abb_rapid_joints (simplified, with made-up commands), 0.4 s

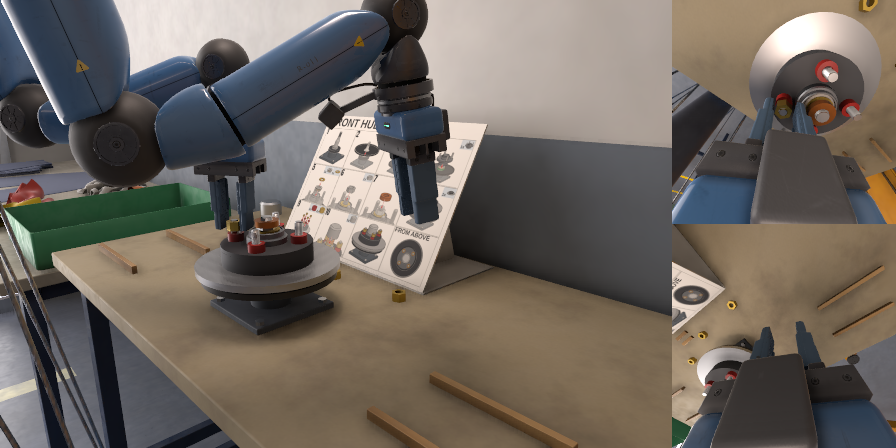R joints 25 8 110 0 -110 0, 462 -392 187, 14 -6 -99, -42 -91 0, 34. L joints -51 14 94 0 -109 84, 355 -122 140, 0 1 -100, 55 -84 -1, 30. Torso joints 837. Base. Camera -22 -810 341, 62 74 -26, 76 -65 -2
T_ROB_R: MoveAbsJ [24.9,8.5,110.2,0.2,-109.7,-0.2], v10, fine, tool0;
T_ROB_R: g_MoveTo 33.8;
T_ROB_L: MoveAbsJ [-51.0,14.0,94.4,-0.2,-108.7,84.0], v10, fine, tool0;
T_ROB_L: g_MoveTo 30.1;
Set_torso [837.1];
Set_base [0.0,0.0,0.0];

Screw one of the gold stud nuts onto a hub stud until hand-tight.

T_ROB_L: MoveAbsJ [-51.0,13.9,94.4,-0.2,-108.6,131.3], v10, fine, tool0;
Set_base [-0.2,-0.1,0.0];
